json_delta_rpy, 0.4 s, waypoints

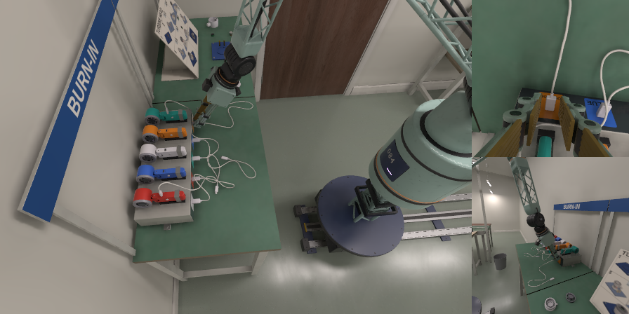R 871 -272 70, 52 0 -85, -1 100 0, 30. Base. Camera 762 433 892, -4 -52 -85, -100 8 -1

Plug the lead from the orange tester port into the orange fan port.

{"arm": {"position": {"x": -28.9, "y": -16.2, "z": 48.5}, "rotation": {"roll": 13.2, "pitch": -0.1, "yaw": -20.4}, "grip": 0.24}, "base": {"forward": 0.1, "left": 0.0, "turn_left": 0.0}}
